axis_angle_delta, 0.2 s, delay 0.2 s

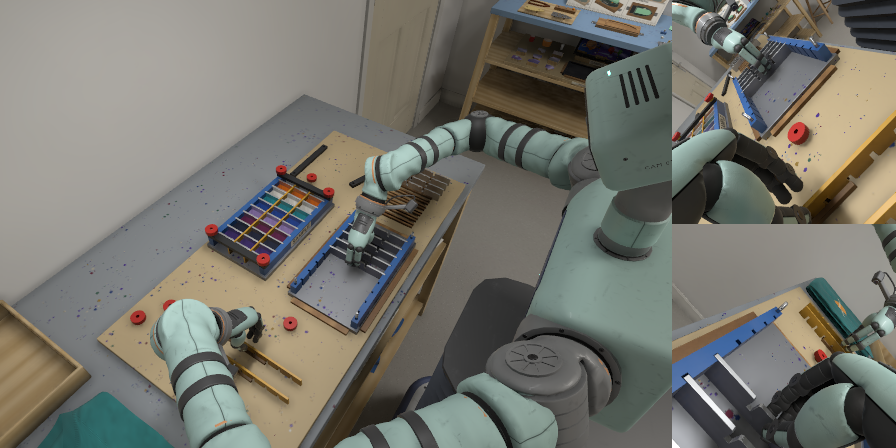R 435 2 49, 1 5 -100, -4 100 5, 0, tips 13 34 105, 20 47 105, 6 46 105. L 501 288 56, 0 0 -100, 0 100 0, 11, tips 12 -27 105, 20 -51 105, 6 -51 105. Base. Camera 196 530 784, 34 -59 -73, -84 -54 5

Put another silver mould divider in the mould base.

right position: 0.0 0.0 -0.1; gripper: 0.4; thumb: 0.0 -0.3 0.0; index: 0.0 0.3 0.0; middle: 0.0 0.3 0.0
left position: 0.0 0.0 0.0; gripper: 1.1; thumb: 0.0 0.0 0.0; index: 0.0 0.0 0.0; middle: 0.0 0.0 0.0
base: 0.0 0.0 0.0
